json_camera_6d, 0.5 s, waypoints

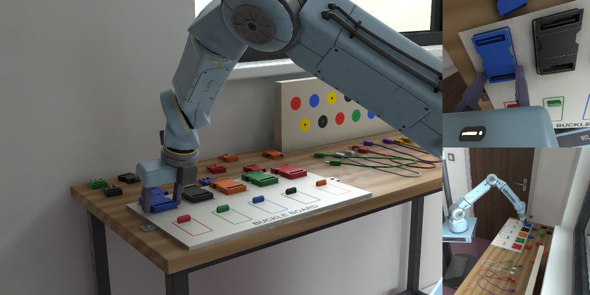R -90 98 1019, -14 86 49, 83 -16 53, 54. Base. Camera 1160, -3 -97 -24
{"arm": {"position": [-0.090, 0.098, 1.019], "rotation": [-0.534, -0.482, 0.694, 0.833, -0.161, 0.529], "gripper": 0.054}, "base": [0.000, 0.000, 0.000]}

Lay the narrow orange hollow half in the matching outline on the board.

{"arm": {"position": [-0.074, 0.067, 1.036], "rotation": [-0.530, -0.498, 0.686, 0.833, -0.156, 0.530], "gripper": 0.054}, "base": [0.000, 0.000, 0.000]}
